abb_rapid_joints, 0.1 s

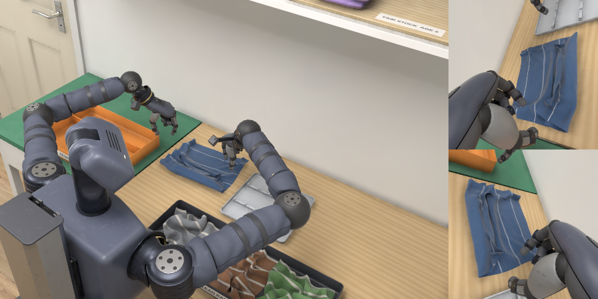R joints 98 25 -91 84 94 -56 4, 597 7 131, 1 0 -100, 56 83 1, 23, tips 15 21 125, 15 73 125, 6 43 74, -10 40 66, -21 39 59. L joints 87 61 -75 93 100 -66 -17, 577 275 132, 1 0 -100, -67 74 -1, 22, tips 15 -21 124, 15 -73 125, 7 -43 74, -10 -40 66, -22 -39 59. Torso joints 544. Camera -437 -707 1183, 64 45 -62, 61 -79 5
T_ROB_R: MoveAbsJ [97.9,24.7,-91.1,84.1,94.0,-55.6,4.4], vmax, fine, tool0;
T_ROB_R: g_MoveTo 22.6;
T_ROB_R: Set_thumb [15.1,20.7,124.5];
T_ROB_R: Set_index [15.2,73.4,125.2];
T_ROB_R: Set_middle [6.3,43.1,74.2];
T_ROB_R: Set_ring [-9.7,40.5,66.0];
T_ROB_R: Set_little [-21.1,39.4,59.4];
T_ROB_L: MoveAbsJ [86.6,60.8,-74.7,92.5,99.5,-66.5,-17.4], vmax, fine, tool0;
T_ROB_L: g_MoveTo 22.4;
T_ROB_L: Set_thumb [15.1,-20.6,124.0];
T_ROB_L: Set_index [15.2,-72.8,125.3];
T_ROB_L: Set_middle [6.7,-43.1,74.1];
T_ROB_L: Set_ring [-10.3,-39.9,66.2];
T_ROB_L: Set_little [-21.7,-39.1,59.1];
Set_torso [544.4];

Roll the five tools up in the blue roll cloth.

T_ROB_R: MoveAbsJ [98.1,22.5,-93.3,81.7,88.1,-53.5,14.0], vmax, fine, tool0;
T_ROB_R: g_MoveTo 25.2;
T_ROB_R: Set_thumb [15.1,18.9,124.5];
T_ROB_R: Set_index [15.2,75.2,125.2];
T_ROB_R: Set_middle [6.2,43.2,74.4];
T_ROB_R: Set_ring [-9.9,40.8,65.6];
T_ROB_R: Set_little [-20.9,39.5,59.6];
T_ROB_L: MoveAbsJ [86.2,59.6,-75.9,92.6,93.1,-62.7,-8.0], vmax, fine, tool0;
T_ROB_L: g_MoveTo 25.3;
T_ROB_L: Set_thumb [15.1,-18.8,124.0];
T_ROB_L: Set_index [15.2,-75.4,125.3];
T_ROB_L: Set_middle [6.7,-43.1,74.2];
T_ROB_L: Set_ring [-10.4,-39.9,66.4];
T_ROB_L: Set_little [-21.4,-38.6,59.4];
